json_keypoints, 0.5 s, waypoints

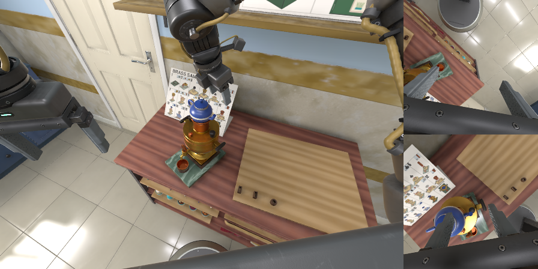R 539 -125 1230, 17 -33 -93, -89 -45 0, 62. L 324 208 1301, 0 0 -100, 0 100 0, 110. Camera 125 -10 1541, 64 -9 -77, -13 -99 0
{"right": {"points": [518.7, -85.6, 1341.6, 575.9, -107.0, 1230.5, 502.7, -144.0, 1230.2]}, "left": {"points": [323.5, 207.7, 1421.3, 323.5, 272.6, 1301.2, 323.5, 142.6, 1301.3]}}

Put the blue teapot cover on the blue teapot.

{"right": {"points": [479.4, -138.8, 1321.5, 544.0, -156.0, 1209.9, 454.4, -201.3, 1210.2]}, "left": {"points": [324.6, 207.6, 1421.2, 324.6, 272.6, 1301.2, 324.6, 142.6, 1301.2]}}
